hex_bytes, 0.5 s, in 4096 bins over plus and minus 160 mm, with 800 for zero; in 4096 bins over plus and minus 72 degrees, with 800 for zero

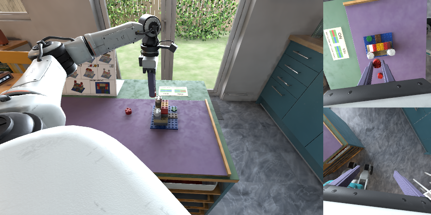R 396 154 -90, 0 100 0, 67 0 -74, 128. L -41 356 521, 0 100 -2, -6 -2 -100, 30. Base. Head 48 41. Camera 501, 0 66 76, 100 0 0

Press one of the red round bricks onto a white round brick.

8008008008008008000008EB71E8CA8037F97F7FEB800800800800800
